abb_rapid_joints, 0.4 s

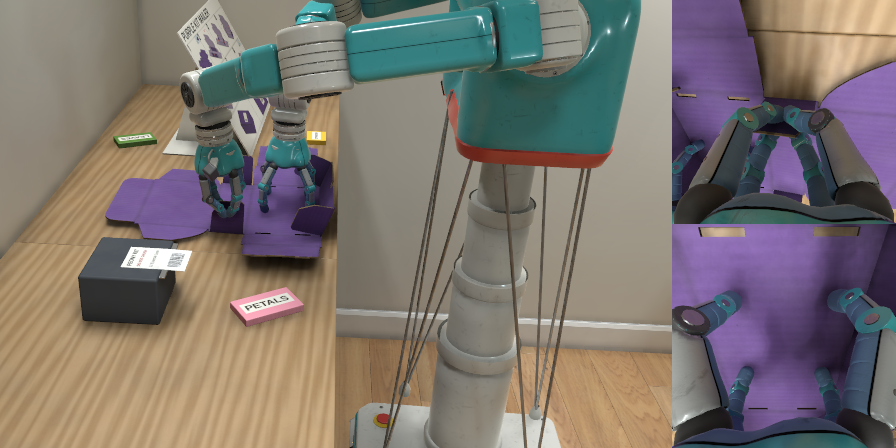R joints 79 13 -92 78 -100 69 124, 408 15 815, 0 0 -100, -76 65 0, 96, tips 0 -54 123, 55 0 123, 0 55 123, -54 0 123. L joints 79 33 -92 71 -82 72 100, 498 152 850, -14 -1 -99, 65 75 -10, 1, tips 0 6 124, 7 0 122, 0 -8 123, -8 0 123. Torso joints 481. Base. Camera 282 1343 1433, 2 -89 -45, -100 -5 6
T_ROB_R: MoveAbsJ [78.6,13.0,-92.0,78.1,-99.6,69.2,123.5], vmax, fine, tool0;
T_ROB_R: g_MoveTo 95.7;
T_ROB_R: Set_thumb [0.0,-53.8,123.0];
T_ROB_R: Set_index [55.0,0.0,123.0];
T_ROB_R: Set_middle [0.0,55.3,123.1];
T_ROB_R: Set_ring [-54.3,0.0,123.4];
T_ROB_L: MoveAbsJ [79.3,33.1,-91.9,70.8,-81.6,72.0,99.7], vmax, fine, tool0;
T_ROB_L: g_MoveTo 1.2;
T_ROB_L: Set_thumb [0.0,6.4,123.6];
T_ROB_L: Set_index [6.9,0.0,122.4];
T_ROB_L: Set_middle [0.0,-8.2,123.0];
T_ROB_L: Set_ring [-8.2,0.0,123.3];
Set_torso [480.5];
Set_base [0.0,0.0,0.0];

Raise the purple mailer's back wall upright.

T_ROB_R: MoveAbsJ [77.6,12.7,-92.9,77.5,-100.9,67.8,123.8], vmax, fine, tool0;
T_ROB_R: g_MoveTo 97.2;
T_ROB_R: Set_thumb [0.0,-54.7,123.0];
T_ROB_R: Set_index [45.0,0.0,125.0];
T_ROB_R: Set_middle [0.0,56.9,123.1];
T_ROB_R: Set_ring [-57.0,0.0,123.9];
T_ROB_L: MoveAbsJ [82.5,40.1,-98.0,93.8,-103.6,61.3,124.6], vmax, fine, tool0;
T_ROB_L: g_MoveTo 0.0;
T_ROB_L: Set_thumb [0.0,-17.8,105.8];
T_ROB_L: Set_index [-21.9,0.0,98.5];
T_ROB_L: Set_middle [0.0,23.1,97.3];
T_ROB_L: Set_ring [23.9,0.0,97.2];
